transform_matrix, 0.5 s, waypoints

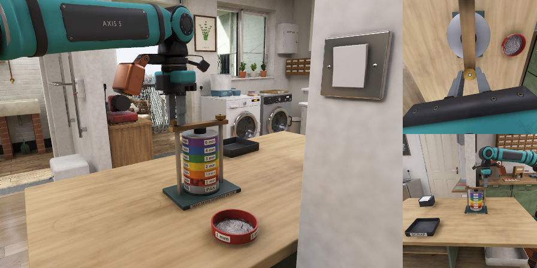R 818 9 223, 0 0 -100, -19 -98 0, 27. Base. Camera 324 -435 342, 78 58 -23, 59 -81 -2
matrix: 0.982 -0.190 -0.004 0.818 -0.190 -0.982 0.002 0.009 -0.004 -0.001 -1.000 0.223; gripper: 0.027
base: 0.000 0.000 0.000

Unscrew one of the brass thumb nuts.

matrix: 0.771 -0.637 -0.004 0.818 -0.637 -0.771 0.003 0.009 -0.005 0.000 -1.000 0.223; gripper: 0.042
